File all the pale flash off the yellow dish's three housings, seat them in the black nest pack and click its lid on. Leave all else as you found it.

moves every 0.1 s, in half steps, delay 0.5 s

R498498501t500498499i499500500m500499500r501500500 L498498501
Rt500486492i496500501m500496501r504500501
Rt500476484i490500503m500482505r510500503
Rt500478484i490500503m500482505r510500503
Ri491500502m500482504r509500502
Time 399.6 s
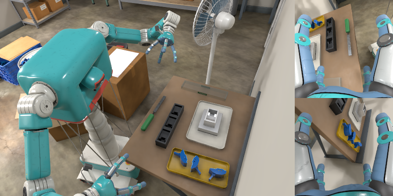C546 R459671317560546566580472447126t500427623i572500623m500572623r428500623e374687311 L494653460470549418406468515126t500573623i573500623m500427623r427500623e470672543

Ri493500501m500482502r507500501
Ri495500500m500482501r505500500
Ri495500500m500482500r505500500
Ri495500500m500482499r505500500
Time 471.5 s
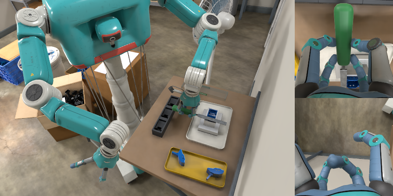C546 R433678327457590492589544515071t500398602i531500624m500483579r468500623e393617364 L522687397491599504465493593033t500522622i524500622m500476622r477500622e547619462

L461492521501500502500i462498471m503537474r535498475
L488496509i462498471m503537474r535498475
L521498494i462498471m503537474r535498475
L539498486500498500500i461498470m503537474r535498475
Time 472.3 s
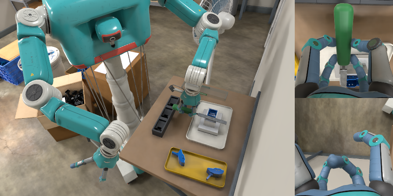C546 R433678327457590492589544515071t500398602i531500624m500483579r468500623e393617364 L522686398490599504466493594033t500522622i524500622m500476622r477500622e548619463

L465494532i462498472m503537475r535498476
L475496520i462498471m503537474r535498475
L490496508501500504500i462498471m503537474r535498475
Li462498471m503537474r535498475
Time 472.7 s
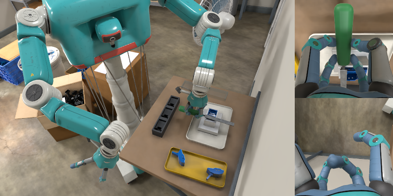C546 R433678326457590492589544515071t500398602i531500624m500483579r468500623e393617364 L528686396491599504465493593033t500522622i524500622m500476622r477500622e548618463

Li462498471m503537474r535498475
Li462498471m503537474r535498475
Li462498471m503537474r535498475
Li462498471m503537474r535497475
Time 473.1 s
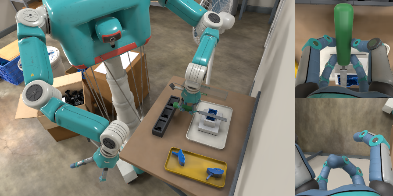C546 R433678327457590492589544515071t500398602i531500624m500483579r468500623e393617364 L522686401491600504465493593033t500522622i524500622m500476622r477500622e550620466

L511500500i462498471m503537474r535497475
L530502500500500500500t501476487i462498471m503537474r535497475
L545502501t501476487i462498471m503537475r535497476
L549502499t501476487i462498471m503537474r535497475
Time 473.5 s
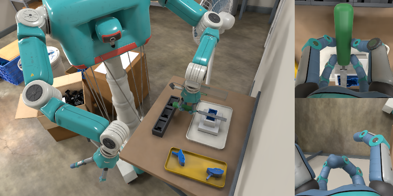C546 R433678327457590492589544515071t500398602i531500624m500483579r468500623e393617364 L522686401490599504465493593033t500522622i524500622m500476622r477500622e550620466

L526500507t501476487i462498471m503537475r535497476
L494500524t501476487i462498471m503537475r535497476
L472500534t501476487i461498470m503537474r535497475
L464502536t501476487i462498471m503537475r535497476
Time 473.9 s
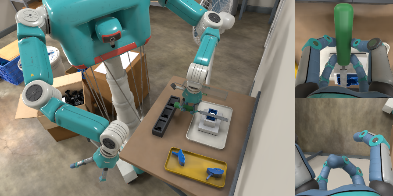C546 R433678327457590492589544515071t500398602i531500624m500483579r468500623e393617364 L524686401490599504465493593033t500522622i524500622m500476622r477500622e550620467

L482504526t501476487i462498471m503537475r535497476
L514504508t501476487i462498472m503537475r535497476
L536502493t501476487i462498471m503537474r535497475
L543500490t501476487i462498471m503537475r535497476
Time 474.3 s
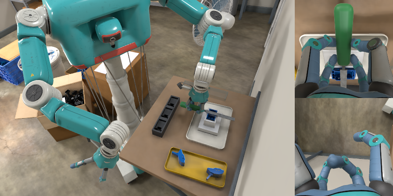C546 R433678326457590492589544515071t500398602i531500624m500483579r468500623e393617364 L529687404491600504465493593033t500523622i524500622m500476622r477500622e553619470

L521500499t501476487i462498471m503537475r535497476
L487498511t501476487i462498471m503537475r535497476
L465496519t501476487i462498471m503537474r535497475
L460496523t501476487i462498471m503537474r535497475
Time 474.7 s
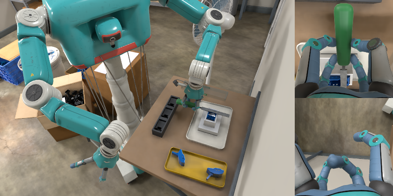C546 R433678327457590492589544515071t500398602i531500624m500483579r468500623e393617364 L528687407491600504465493593033t500523622i524500622m500476622r477500622e554619472

L479496512t501476487i462498471m503537474r535497475
L511498496t501476487i462498471m503537474r535497475
L532500484t501476487i462498471m503537474r535497475
L538502482t501476487i462498471m503537475r535497476
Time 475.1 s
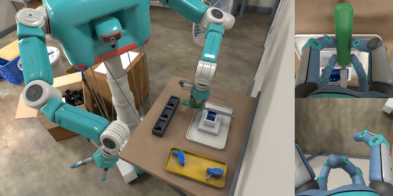C546 R433678327457590492589544515071t500398602i531500624m500483579r468500623e393617364 L531688407491599504465493593033t500523622i524500622m500476622r477500622e554619473

L509504495499500496500t501476487i462498471m503537475r535497476
L460508519497500491500t501476487i462498471m503537475r535497476e495516510
L428514535493500488500t501476487i462498471m503537475r535497476
L418516539493500486500t501476487i462498471m503537475r535497476
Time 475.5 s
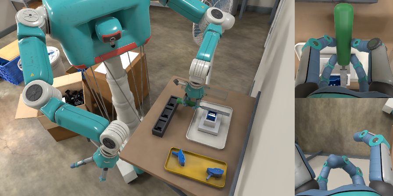C546 R433678327457590492589544515071t500398602i531500624m500483579r468500623e393617364 L528687409491599504465493593033t500523622i524500622m500476622r477500622e555619474

L449514525496500489500t501476487i462498471m503537475r535497476
L497504503499500496500t501476487i462498471m503537474r535497475
L532498488500500500500t501476487i462498471m503537474r535497475
L541494485t501476487i462498471m503537475r535497476
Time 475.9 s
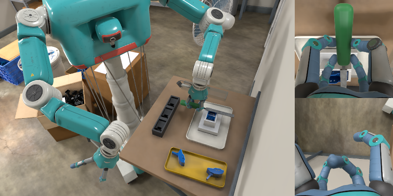C546 R433678326457590492589544515071t500398602i531500624m500483579r468500623e393617364 L529689408495600503465496593033t500523622i524500622m500476622r477500622e554620473

L519496493t501476487i462498471m503537475r535497476
L487498505t501476487i462498471m503537475r535497476
L462502514t501476487i462498471m503537475r535497476
L456502518t501476487i462498471m503537475r535497476
